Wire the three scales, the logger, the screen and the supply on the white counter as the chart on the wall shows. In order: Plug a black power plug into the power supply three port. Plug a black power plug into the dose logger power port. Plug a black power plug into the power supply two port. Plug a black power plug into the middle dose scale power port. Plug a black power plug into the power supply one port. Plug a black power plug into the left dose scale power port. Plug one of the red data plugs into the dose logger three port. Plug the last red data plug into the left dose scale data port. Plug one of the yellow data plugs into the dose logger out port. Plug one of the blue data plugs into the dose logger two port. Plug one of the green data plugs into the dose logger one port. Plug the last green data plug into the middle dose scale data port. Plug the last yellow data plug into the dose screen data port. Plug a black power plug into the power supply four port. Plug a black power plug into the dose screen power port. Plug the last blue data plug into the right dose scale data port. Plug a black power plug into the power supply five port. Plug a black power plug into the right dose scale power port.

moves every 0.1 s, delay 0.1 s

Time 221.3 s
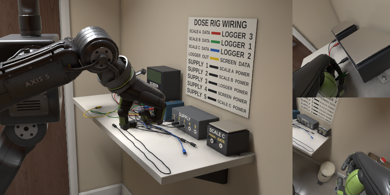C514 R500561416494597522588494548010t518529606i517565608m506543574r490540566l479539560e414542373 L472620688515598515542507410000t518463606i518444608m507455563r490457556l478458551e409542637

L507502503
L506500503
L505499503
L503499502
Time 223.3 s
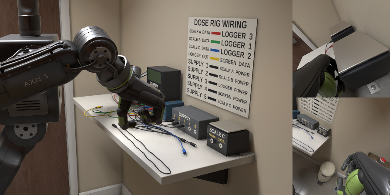C514 R499561416495597522588494548010t518529606i517565608m506543574r490540566l479539560e414542373 L479622692514598517551508414000t515463606i518444608m507455563r490457556l478458551e422545635

L502499498500501500500t504482488i504519486
L500499497t501494496i501507496
Lt500501500i500499500
L500500498t499504501i499497500
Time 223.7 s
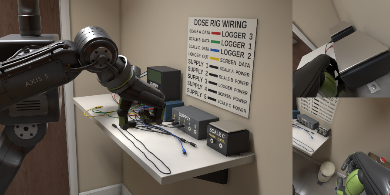C514 R499561416494597522588494548010t518529606i517565608m506543574r490540566l479539560e414542373 L479621692514598517550508414000t515463606i518443609m507455563r490457556l478458551e421545635

L500500498t500506501i500496500
L498499498t501509501i499493499m500501505r500502503l500501504
L491491495t502505500i499493499m500501506r500501503l500501503e489492503
L481482491t502502500m500500506r500502506l501502506
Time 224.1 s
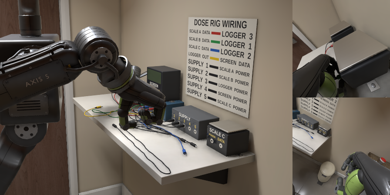C514 R500561416494597522588494548010t518529606i517565608m506543574r490540566l479539560e414542373 L479621691514598516550507414009t515470607i518437608m507456565r490458558l478459552e420545635

L468479485500499500500i500499500m500500506l500500503
L457481480500498499500i500502500m500500506l500500503
L451487478500496499500r500500502l500500502
L448492478499494499500r500500502
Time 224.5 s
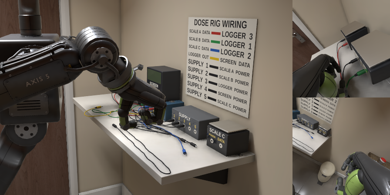C514 R500561416494597522588494548010t518529606i517565608m506543574r490540566l479539560e414541373 L464613684514597517552507415010t517471607i517435608m507456573r490459563l478460557e404541637

L448497478499494499500r500500502
L448500478499493499500r500500502l501500501
L449503479499493499500e454500487
Re499500500 L452506481499494499500l501500501e458501485
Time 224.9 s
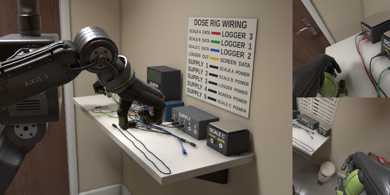C514 R499561416494597522588494548010t518529606i517565608m506543574r490540566l479539560e414541373 L442612674515597518560506420010t517471607i517435608m507456574r490459565l478460558e383539634

L466512486e473501489
L481515492500499500500r500501501l500501501
L493511497
hold
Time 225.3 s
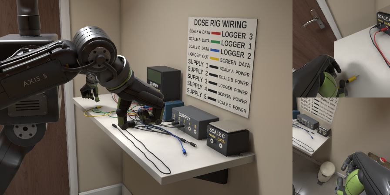C514 R499561416495597522588494548010t518529606i517565608m506543574r490540566l479539560e414541373 L428617668515597518563505423010t517471607i517435608m507456574r490460566l479461559e370540630

L501500500
hold
hold
hold
L501500500
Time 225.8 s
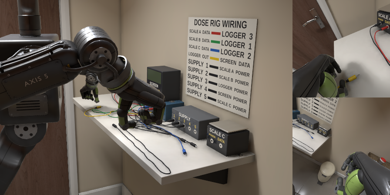C514 R499561416494597522588494548010t518529606i517565608m506543574r490540566l479539560e414541373 L428617668514597518563505423010t517471607i517435608m507456574r490460566l478461560e370540630

hold
hold
hold
L506508503500501500500
L511516507500502501500
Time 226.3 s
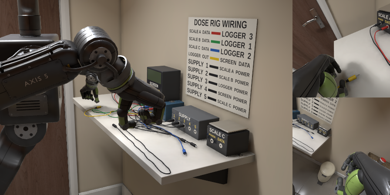C514 R499561416494597522588494548010t518529606i517565608m506543574r490540566l479539560e414541373 L428618668514597518563505423010t517471607i517435608m507456574r490460566l478461560e370540630

L511521508500503501500
L507520506
L503516503500501500500
L501510500
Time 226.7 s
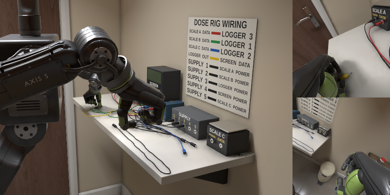C514 R499561416494597522588494548010t518529606i517565608m506543574r490540566l479539560e414541373 L432626671514597518561505421010t517471607i517435608m507456574r490460566l478461560e378540633

L501504499
L500503500
hold
Lt500502502
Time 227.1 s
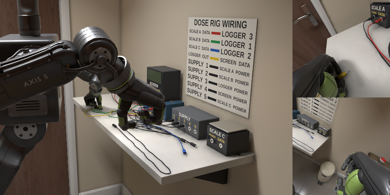C514 R499561416494597522588494548010t518529606i517565608m506543574r490540566l479539560e414541373 L432628671515597518561505421009t517469605i517435608m507456574r490460566l478461560e380540633

Lt500497502i501505500
L500499500
L500497501t500497501i501505500
Lt500497500i501505500
Li500505500
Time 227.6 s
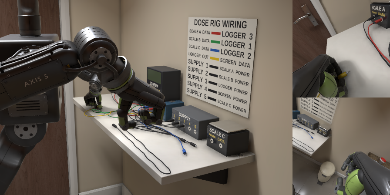C514 R499561416494597522588494548010t518529606i517565608m506543574r490540566l479539560e414541373 L432628671514597517561505421003t518467607i519440608m507456574r490460566l478461560e379540633

Lt500498500i500505500
Lt500498498i500504497r500500499
Lt502487492i503513491m500500497r500500497l501499498
Lt503478485i505520484
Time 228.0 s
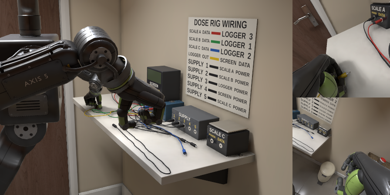C514 R499561416494597522588494548010t518529606i517565608m506543574r490540566l479539560e414541373 L432628671514597518561505421001t517466606i519444608m507456574r490460566l478461560e379540633

Lt503477484i505521483m500500497r500500497l501500497
Lt503476484i505523483m500500497r500500497l501500497
L500497499m500500497r500500497
L501485499m500500497r500500497l500500498
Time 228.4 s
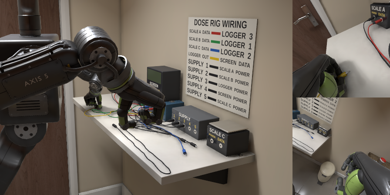C514 R499561416494597522588494548010t518529606i517565608m506543574r490540566l479539560e414541373 L432628671514597517561505421000t518464605i519444608m507456570r490460562l479461556e379540633

L503472498499501499500i505523482m500500497r500500497l500500498
L511463493496501498500
L521459485493502496500i505523481m500500497r500499497l500499498
L533464478490504494500
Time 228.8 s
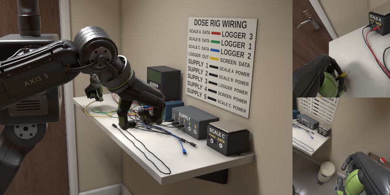C514 R499561416495597522588494548010t518529606i517565608m506543574r490540566l479539560e414541373 L436615669517598513559501420000t518464606i519444608m507456566r490460559l479461554e374539631

L540473474488505493500m500500497l500499498
L544478472487505493500
L544479472487505493500m500499498r500499499l500499499
L544479472487504493500
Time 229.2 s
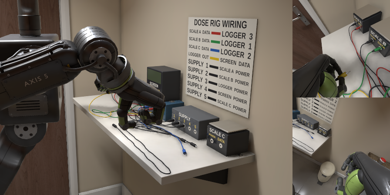C514 R499561416494597522588494548010t518529606i517565608m506543574r490540566l479539560e414541373 L453603657528596495553480417000t518464606i519444608m507456563r490459557l478459552e378540633

L544480472487504493500
L545483473488504493500r499498499l500499499
L544487477491504494500
L537497488494502496500
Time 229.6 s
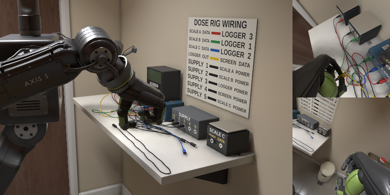C514 R499561416494597522588494548010t518529606i517565608m506543574r490540566l479539560e414541373 L473595645537590476545460420000t518464606i519444608m507455563r490458556l478458551e390539636

L526506498497501498500
L513506502
hold
hold
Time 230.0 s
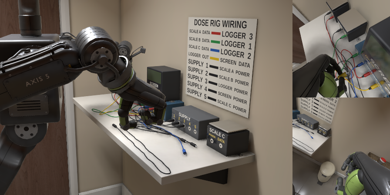C514 R500561416494597522588494548010t518529606i517565608m506543574r490540566l479539560e414541373 L483596643538588472542456421000t518464606i519444608m507455563r490457556l478458551e399538637

L499499500
hold
hold
L508501504500502500500
Re500500499 L517502509500503500500e516496500
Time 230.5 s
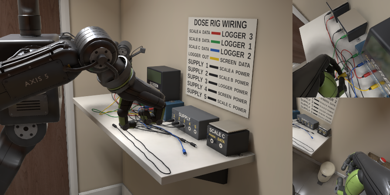C514 R499561416494597522588494548010t518529606i517565608m506543574r490540566l479539560e414541373 L483596643539588472542456421000t518464606i519444608m507455563r490457556l478458551e399538637

L521503511500503500500e520496500
L520503510500503500500e519497499
L516505508
L513505507
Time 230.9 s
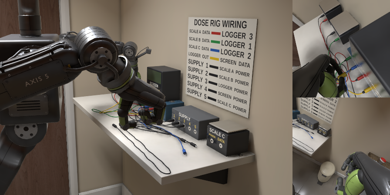C514 R500561416494597522588494548010t518529606i517565608m506543574r490540566l479539560e414541373 L491598648537588470539456419000t518464606i519444608m507455563r490457556l478458551e407537637

L509505505
L507503503
L506501503
L506499503
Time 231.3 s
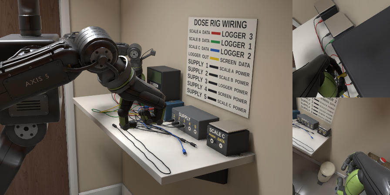C514 R500561416494597522588494548010t518529606i517565608m506543574r490540566l479539560e414541373 L496600650537588470538456419000t518464606i519444608m507455563r490457556l478458551e412537637

L506498503500497501500
L508498502499495502500
L510498503498493503500
L511499504498492503500
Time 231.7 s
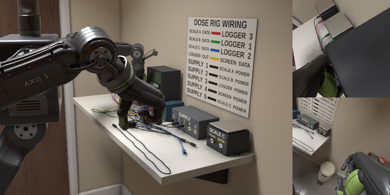C514 R499561416495597522588494548010t518529606i517565608m506543574r490540566l479539560e414541373 L498600651537588471542456421000t518464606i519444608m507455563r490457556l478458551e416537636

L513498505499493503500
L514498505499494502500t505477485i506524480
L512499504499496501500
L510499503500499499500t506477484i506524481
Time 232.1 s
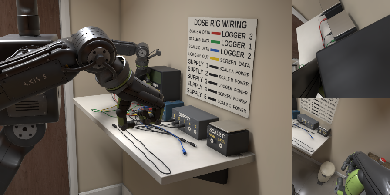C514 R499561416495597522588494548010t518529606i517565608m506543574r490540566l479539560e414541373 L500600652535589472552457427000t515463605i519444609m507455563r490457556l478458551e423537635

L506499501501504497500
L503499501502508496500
L503499500501507498500
hold
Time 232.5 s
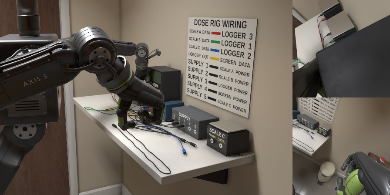C514 R499561416495597522588494548010t518529606i517565608m506543574r490540566l479539560e414541373 L500600653536589472548456424000t514463605i518444609m507455563r490457556l478458551e421537635

hold
L501499499t505482488i505519486
L499499499t501493496i501507496
L499499499t499501500i500499500
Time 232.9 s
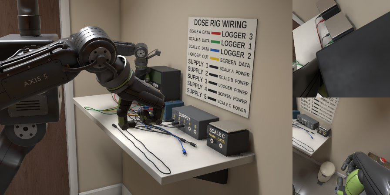C514 R499561416495597522588494548010t518529606i517565608m506543574r490540566l479539560e414541373 L500600652536589471546456423000t515463606i518444609m507455563r490457556l478458551e420537636

Lt499503500i500497500
Lt499505501i499495500
L498498498t501509502i499491499m500501505r500502504l501502503
L489490495t502505501i499492499m500501506r500501504l501503505
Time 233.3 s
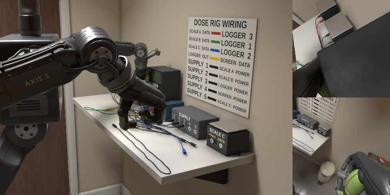C514 R500561416494597522588494548010t518529606i517565608m506543574r490540566l479539560e414541373 L500600652536589471546456423003t515466606i518441609m507455563r490457556l478458551e419537636

L479481489501501499500i500496499m500500506r500502507l501502506
L472480476503507498500t502499499i500501500m499500506
L471486463505516498500m499500505r500500504l500500504
L488498455508526497500m500501505r500500502l501501502
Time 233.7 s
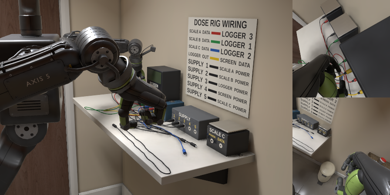C514 R500561416494597522588494548010t518529606i517565608m506543574r490540566l479539560e414541373 L492594646536589471542457420011t517471607i518434608m507456569r490459562l478460556e410536637

L509509451511534495500m500500502r500500502l500500502
L522515450512538495500m500500501e511500499
L526516452511536495500r500500502l500500501e519500498
L522513460508527496500m500500501e521500498
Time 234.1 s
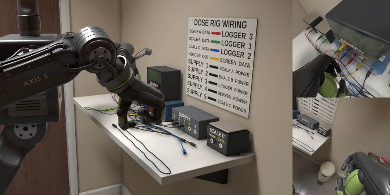C514 R499561416494597522588494548010t518529606i517565608m506543574r490540566l479539560e414541373 L493597626527592470497470405010t517471606i517435608m506457574r490459565l478461559e406537637

L515510470505517497500
L508504484502508498500
hold
L499500501500500500500
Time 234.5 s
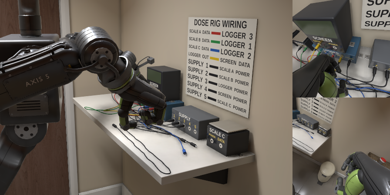C514 R500561416494597522588494548010t518529606i517565608m506543574r490540566l479539560e414541373 L500601613523593471469479407010t517471606i517435608m506457574r490459566l478461560e414537637

L499500501500500500500
hold
B501494504
B502484511
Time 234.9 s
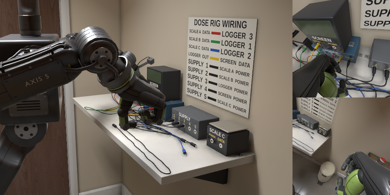C514 R500561416494597522588494548010t518529606i517565608m506543574r490540566l479539560e414541373 L500601613523593471468479407010t517471606i517435608m506457574r490459566l478461560e414537637

B504472518
B505461524
L502497495 B507453529
B508447534
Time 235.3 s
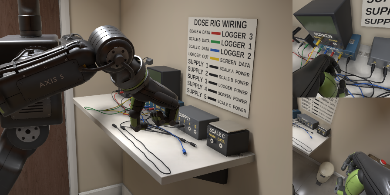C514 R507561411494597522585494552010t518529606i517565608m506543574r490540566l479539560e424541364 L498602608524593472473479406010t517471606i517435608m506457574r490459566l478461560e412537627

B508444536
B508443537
B508445535
B508450532
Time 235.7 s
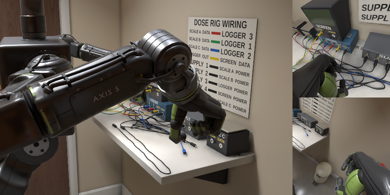C514 R526561399491597521579494561010t518529606i517565608m506543574r490540566l479539560e448541344 L496601594527593475483479404010t517471606i517435608m506457574r490459566l478461560e407537604

B507457528
B505466522
B503475516
B502487508
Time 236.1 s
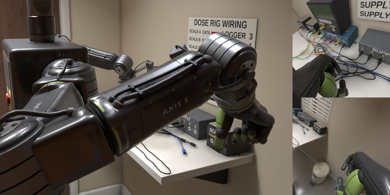C514 R543561391489597521574494567010t518529606i517565608m506543574r490540566l479539560e470541330 L496601583529593478492479402010t517471606i517435608m506457574r490459566l478461560e406538585

hold
hold
hold
hold
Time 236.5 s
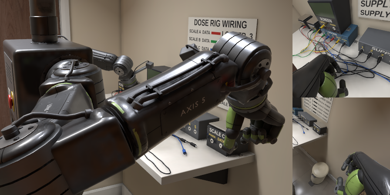C514 R545561391489597520573494569010t518529606i517565608m506543574r490540566l479539560e473541328 L496602582529593478493479402010t517471606i517435608m506457574r490459566l478461560e406538582

hold
hold
hold
hold
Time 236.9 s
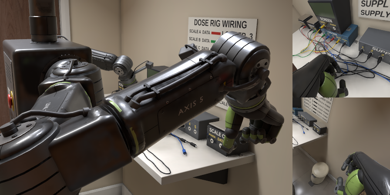C514 R545561391489597520573494568010t518529606i517565608m506543574r490540566l479539560e473541328 L496601581529593478493479402010t517471606i517435608m506457574r490459566l478461560e406537583

hold
L511503495502505500500
L524506488504511499500
L536509481506519499500
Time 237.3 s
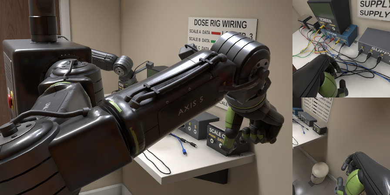C514 R545561391489597520573494568010t518529606i517565608m506543574r490540566l479539560e473541328 L498602581529593478490480402010t517471606i517435608m506457574r490459566l478461560e408538583

L544511478509526499500
L548513476511531498500
L548513476512532498500e539503496
L545514477511530498500e540503493
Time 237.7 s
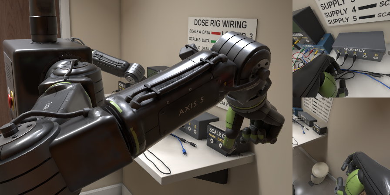C514 R545561391489597520573494568010t518529606i517565608m506543574r490540566l479539560e473541328 L516607572523595480455492411010t517471606i517435608m506457574r490459566l478461560e423540583

L542515479509526498500e536505492
L529519485506518498500e526508493
L515520492503509498500
L505512497501503499500
